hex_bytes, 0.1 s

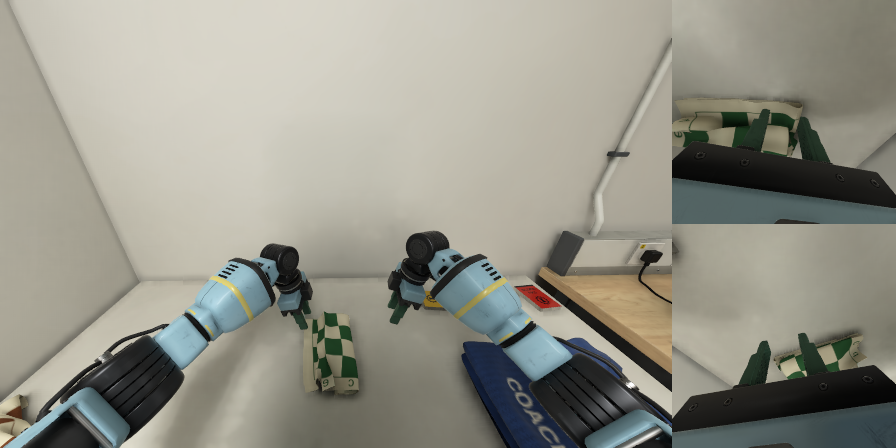R 152 460 437, -25 97 3, -10 1 -99, 40. L -88 508 461, 23 97 3, 7 -5 100, 40. Base. Head 0 25. Camera 1404, 0 42 91, 100 0 0

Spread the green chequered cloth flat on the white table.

8077E77FC7DD801781A317F380681980D7F77A8A31800800800800800
